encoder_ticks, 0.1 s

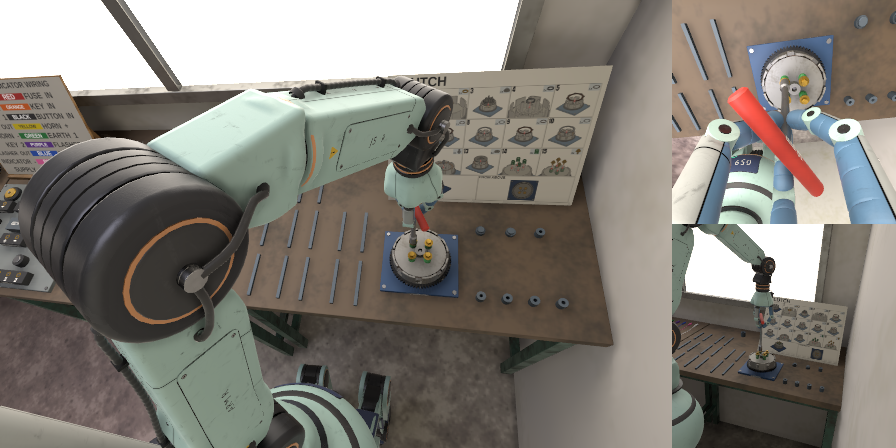R joints 29 7 110 5 55 95, 362 -197 210, 0 0 -100, -59 -80 0, 5, tips 0 -9 146, 10 6 146, -9 5 146. Torso joints 236. Base. Camera 21 -212 810, 45 23 -87, 15 -97 -18
2374,2129,3294,2110,2674,3129,5,0,-9,146,10,6,146,-9,5,146,236,0,0,2048

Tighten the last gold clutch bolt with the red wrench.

2375,2125,3290,2110,2682,3106,0,0,0,141,-3,-2,138,4,-2,139,236,0,0,2048
